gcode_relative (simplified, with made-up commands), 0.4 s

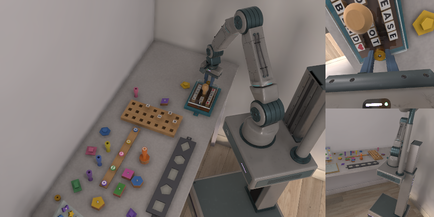R 132 -437 62, 0 0 -100, 64 -77 0, 24. Base. Camera 772 821 1413, -19 -63 -75, -97 24 5

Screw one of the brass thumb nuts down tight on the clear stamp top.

G91 G1 X0.1 Y-0.1 Z-0.1 A0.1 B0.0 C-1.8 S0.4
